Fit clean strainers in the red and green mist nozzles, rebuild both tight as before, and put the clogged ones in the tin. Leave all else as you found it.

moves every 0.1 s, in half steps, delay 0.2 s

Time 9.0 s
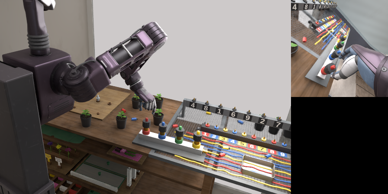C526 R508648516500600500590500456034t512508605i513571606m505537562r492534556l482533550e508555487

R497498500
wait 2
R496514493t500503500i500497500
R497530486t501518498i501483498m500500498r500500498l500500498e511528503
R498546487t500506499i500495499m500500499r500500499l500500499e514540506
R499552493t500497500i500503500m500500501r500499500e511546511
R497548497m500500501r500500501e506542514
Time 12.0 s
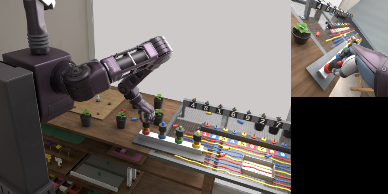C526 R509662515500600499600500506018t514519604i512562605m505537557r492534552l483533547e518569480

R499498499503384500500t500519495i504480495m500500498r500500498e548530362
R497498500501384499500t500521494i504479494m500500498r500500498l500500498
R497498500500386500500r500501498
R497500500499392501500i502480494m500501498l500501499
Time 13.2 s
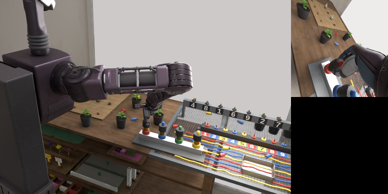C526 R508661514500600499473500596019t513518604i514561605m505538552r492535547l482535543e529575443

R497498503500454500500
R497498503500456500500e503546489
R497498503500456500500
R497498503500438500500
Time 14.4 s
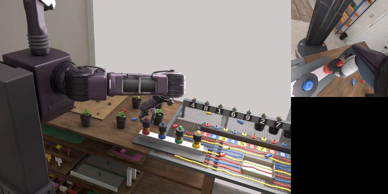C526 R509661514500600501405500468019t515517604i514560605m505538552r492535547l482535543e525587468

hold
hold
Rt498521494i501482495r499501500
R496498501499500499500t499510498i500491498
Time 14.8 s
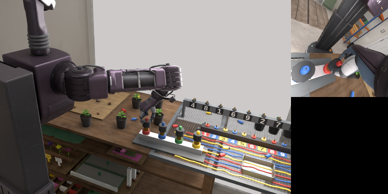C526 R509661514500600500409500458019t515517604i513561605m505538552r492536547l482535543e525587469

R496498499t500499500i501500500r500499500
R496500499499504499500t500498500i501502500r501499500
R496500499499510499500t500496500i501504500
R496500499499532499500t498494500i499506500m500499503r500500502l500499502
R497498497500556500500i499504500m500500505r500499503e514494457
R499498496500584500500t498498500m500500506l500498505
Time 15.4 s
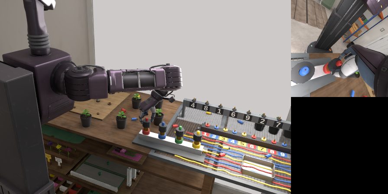C526 R508661515500600500407500463025t516514605i514564605m505538553r492535547l482535543e526587467

R499498496500602500500t498500500i499500500m500500505r500499505l500500503
R497500497500612500500i499500500m500499504l500500502
R497498500501610499500t499501500m500499503l500500501
R497498500500600500500m500500502r499500502l501499503e504492425
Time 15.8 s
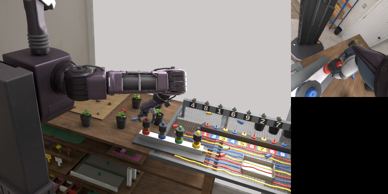C526 R509661514500600500403500525029t513510605i513567605m505537559r492534552l482534547e529586451

R497498500500590500500
R497500500500582500500e500480460
R496498501501570499500r500500501e498488476
R494498500500562500500
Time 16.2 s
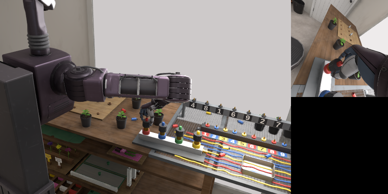C526 R509661514501600499441501581028t513511605i512567605m505537562r491534555l482533550e529583440

R496500501500560500500
R499500501500564500500
R500500500500576500500
R501498501501588499500
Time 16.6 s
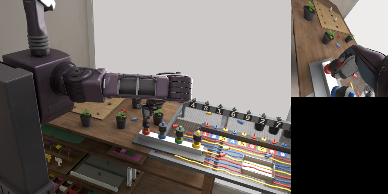C526 R508661514500600499482501598028t513511605i512567605m505537562r491533556l482533550e529585436

R500498503503600497500
R499498504503606497500
R499498504501598499500
R497500503500580500500e498506571
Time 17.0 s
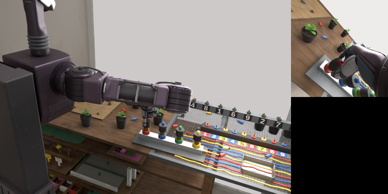C526 R508661514500600499544501590028t513511605i512567605m505537562r491533556l482533550e529593439

R493502501499566501500e497452595
R494502503500566500500
R500500500499584499500e462386650
R504498499497604497500e439392653
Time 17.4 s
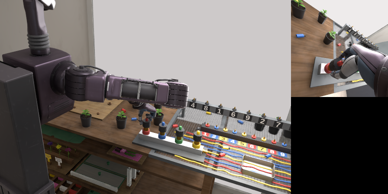C526 R508661514499600500585501552028t513511605i512567605m505537562r491533556l482533550e528587458

R504494499497614497500m500500501e433424625
R500496500499606499500e443460590
R499498499499568499500
hold
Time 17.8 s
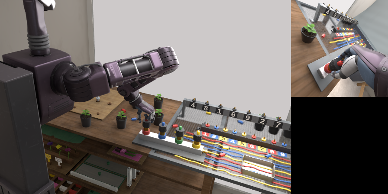C526 R508661514500600501599500484028t513511605i512567605m505537562r491533556l482533550e516571484

R497498497499504501500
hold
R497498500500500500500t500501500i500499500
Rt500505500i500495500e494496506
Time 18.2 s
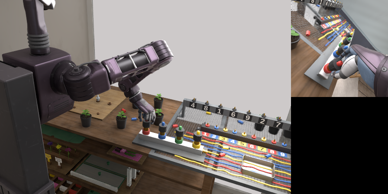C526 R509661514500600500593500464028t513511605i512567605m505537563r491533556l482533550e515570486

R497500500500498500500e492490509
Rt500505500i500495500e490484507
R497500500500498500500t500504500i500499500
R497498500500496500500t500504500e493488504
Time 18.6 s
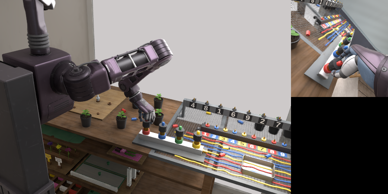C526 R509661514500600500594500465023t513515605i512564605m505537563r491533556l482533550e514569487

R497498500500496500500t500504500
R497498500500484500500t500503499i501495499
R497498500500466500500t500508498i501489498m500500498r500500498l500500499
R499498499500438500500t501513497i502484497m500500497l500500498e522502469
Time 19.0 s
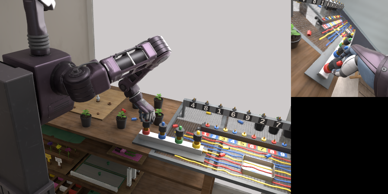C526 R508661514500600500595500468020t513518605i512564605m505537563r491533556l482533550e513567487

R499498499500410500500t501514497i502484497r500500497l501500498e543512439
R497498500500390500500t500515497i502484497m500500497l501500498e557524408
R497498500501386501500i502485497r500500498l501500498e558530384
R496498501501386501500m500500497r500500498l500500498e555538361
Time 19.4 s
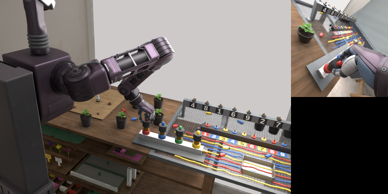C526 R509661514500600499598500518018t513518604i512562605m505537560r492533553l482533548e520569476

R496500501501382501500r500500498l500500498e544544350
R497500500503382500500e526538363
R497500500501384499500t502515496m500500498r500500498l500501498e512522394
R497498500501402499500e502506438
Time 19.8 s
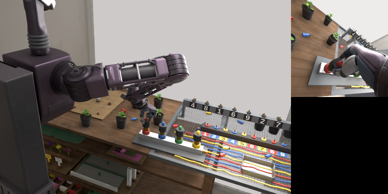C526 R509661514499600499553501584018t512518605i512562605m505537556r492533551l482533546e529577448

R496498501501432501500e498492482
R496500501501452501500m500500498r500501498l500501499e499488499
R496500501500458500500
R496500501500460500500
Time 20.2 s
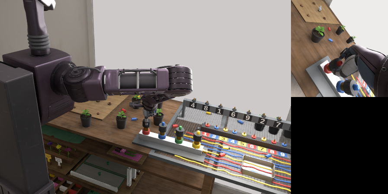C526 R509661514500600500495500600018t512518604i512562605m505537555r492533549l482534544e529576441

R496498501499460499500
R497500500499458499500e501510499
R496500501500456500500m500501499r500501499
R496498501500456500500
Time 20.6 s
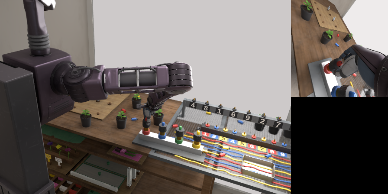C526 R509661514500600500468501595019t513518604i512561605m505537553r492534548l482535543e529576443

R494498500500456500500e503546489
R494498500500456500500
R497500500500442500500r499501500
R497500500500416500500
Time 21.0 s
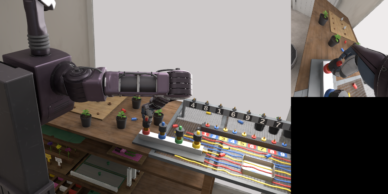C526 R509661514500600500441501581019t513517604i513561605m505538552r492535547l482535543e529584441

R494498500500392500500
R496498501500382500500e491516586
R496498501500384500500e485504598
R494500500500384500500e478488599
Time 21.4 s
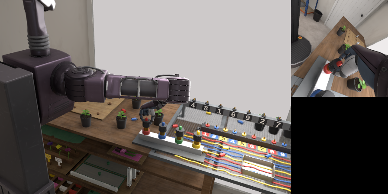C526 R509661514500600500405500531019t513517604i513561605m505538552r491536547l482535543e529589453

R496498499499402499500e477484589
R497498500499446499500
hold
hold
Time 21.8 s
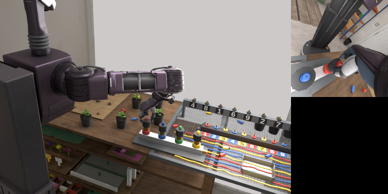C526 R509661514499600500409499459020t515517604i513560605m505538552r491536547l482535543e525587469

hold
Rt499513498i501490498
Rt499505499i500496499
R497498500500504497500t500499500i500501500
R499500499500510497500t500497500i500503500
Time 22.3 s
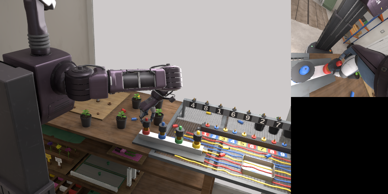C526 R509661514499600500409499458020t515516605i513560605m505538552r491536547l482535543e525587469

R499500499500532497500t500496500i500505500
R499500499500558500500t499495500i500506500m500499504r500499503l500499503
R499498499500586500500t499497500i500504500m500499505
R500500497501602499500t498499500m500500505r501498504e519488418
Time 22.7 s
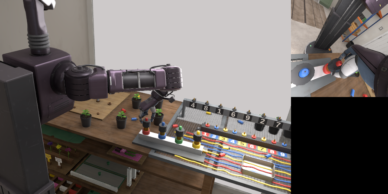C526 R508661514500600500404500472026t515513605i513564605m505538552r491536547l482535543e526587464

R497500497501612499500m500500505r500499504l501498503e515490408
R496498499500612500500m500500505r500500504l501499503
R497496500500602500500l501499502e505492424
R497498500500590500500r500500502l500500501
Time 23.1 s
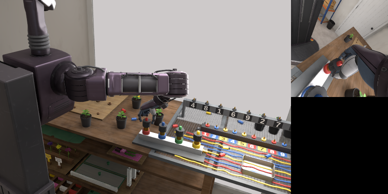C526 R509661514500600500410501543029t513511605i513567605m505537559r492534553l482533547e529586447

R497500500500580500500l500500501e500482460
R497500500500572500500r500500501e500488469
R497498500500564500500
R496498501500560500500
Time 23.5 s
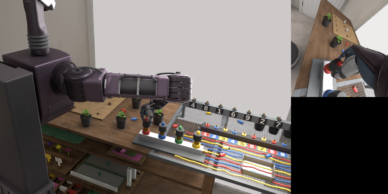C526 R509661514500600499452501588029t513511605i513567605m505537562r492534555l482532549e529583438

R497500503500566500500
R499500501501576499500
R501498501501586499500
R500498503501598499500
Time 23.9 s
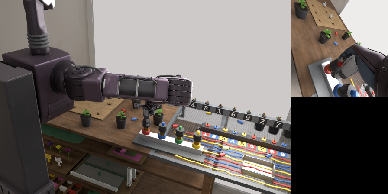C526 R508661514500600499503501600029t513511605i513567605m505537562r492534555l482532550e529588434

R499498504501606499500
R499498504501598499500e499526566
R497500503501578499500e499506569
R494502500500564500500e497456592
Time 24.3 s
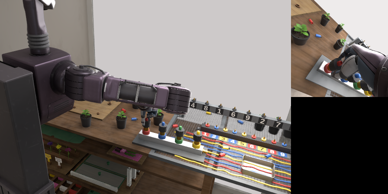C526 R508661514500600500561500579029t513511605i513567605m505537562r492534555l482532550e529594443

R494502500499566501500
R500498500497586500500e460382655
R503498500496604499500e438390658
R506494500496616496500e433420628
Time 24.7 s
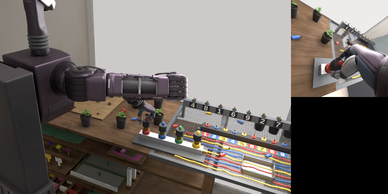C526 R508662514498600501591501541029t513511605i513567605m505537562r492534555l482532550e526581466

R501496499497608497500e444458588
R500498497499566499500
R499498499500526500500e486488517
hold
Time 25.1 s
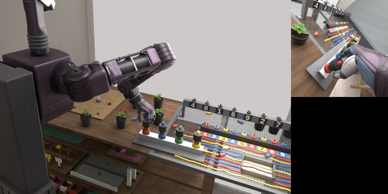C526 R508661514500600500595500469029t513511605i513568605m505537562r492534555l482532550e515570485

hold
Rt500501500i500499500
R497500500t500505500i500495500
R499500499500498500500e494492506
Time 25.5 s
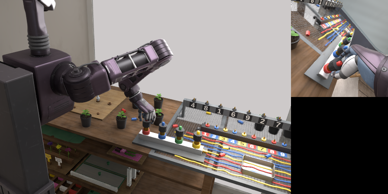C526 R508661514500600500593500464029t513511605i513568605m505537562r492534555l482532550e515570486

R499500499500496500500t500505500i500495500e490486510
Rt500504500i500495500e490488510
R496498501500496500500t500504500i500498500
R497498500500492500500t500504500i500500499
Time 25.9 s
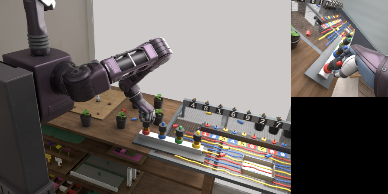C526 R509661514500600500594500466022t513516605i513563605m505537562r492534555l482532550e513568487

R497498500500478500500t500502499i500496499
R497498500500458500500t500507498i501489498m500500499r500500499l500501499
R499498499500428500500t501513497i502484497m500500497r500500497l501500498e527504459
R499498499500400500500t500514497i502484497l501500498e550518423
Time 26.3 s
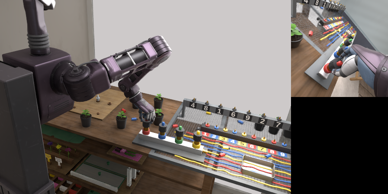C526 R509661514500600500597500476020t513518604i512563605m505537562r492534555l482532550e514567486

R497498500500386500500m500500497l501501498e560528396
R496500499501384501500m500500497r500500498l501500498e560538371
R494500500501384501500r500500498l500500498e551546354
R496498499501382501500m500500497r500500498l500500498e537544348
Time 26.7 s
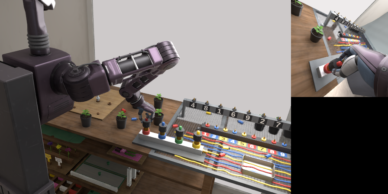C526 R509661514500600499589501545018t513518604i512561605m505537558r492534552l483533547e524571467

R497498500500384500500e520532371
R497500500500390500500m500500498r500500498l500501498e506518414
R497500500501414501500
R497498500503440503500m500501498r500501498e498486487
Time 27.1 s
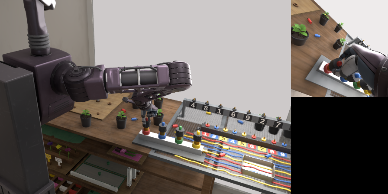C526 R509661514500600498528501596018t513518604i512562605m505537555r492534550l482533545e529578443

R497500500501456501500
R497500500500460500500
R497500500500460500500
R499500501500458500500e500506506
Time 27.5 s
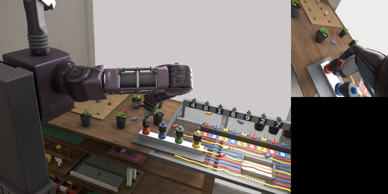C526 R509661514500600500482500598019t512518604i512561605m505538553r492535548l482534544e529575442

R499500501500458500500r500501499l500501499
R496500501500456500500
R496500501500454500500e504548482
R496498501500454500500
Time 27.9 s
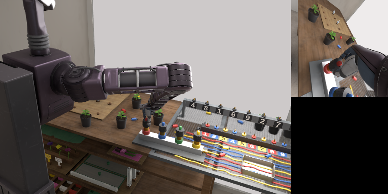C526 R509661514500600499454500589019t514518604i512561605m505538553r492535547l482535543e529578442

R497500500500452500500
R497500500500430500500
R497500500500404500500
R496500501500388500500t499515497
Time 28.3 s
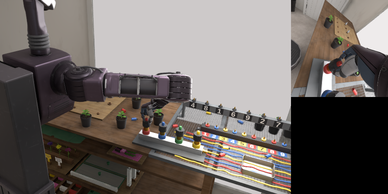C526 R509661514500600499430501571019t513518604i512561605m505538553r492536547l482535543e529586443

R496500501501382501500e488514589
R496498501500382500500e481500596
R496498501500388500500e475482599
R496500501499424499500
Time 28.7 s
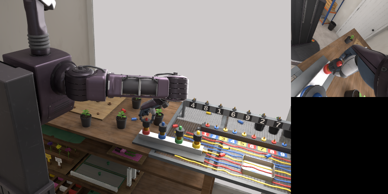C526 R509661514499600500400499500019t513517605i512560605m505538553r492536547l482535543e527589460

R497498500500466497500
Rt497516496
hold
hold
